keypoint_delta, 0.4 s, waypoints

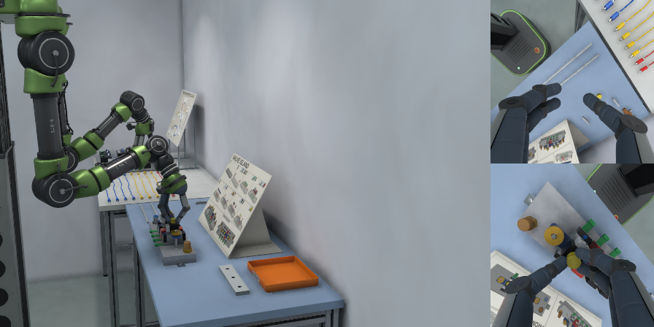R -235 535 1662, -3 100 2, -92 -4 39, 9, tips 0 -14 144, 12 13 146, -12 12 146. L -407 412 2116, 0 100 -1, 46 1 89, 30, tips 0 24 145, 12 -23 147, -12 -23 147. Base. Camera 1453, 0 21 98, 100 0 0

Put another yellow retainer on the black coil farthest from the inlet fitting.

R499496501499499499507500496t500499500i500501500m500501500 L500500500497500496501500504t500500500i500499500m500500500 B500500500
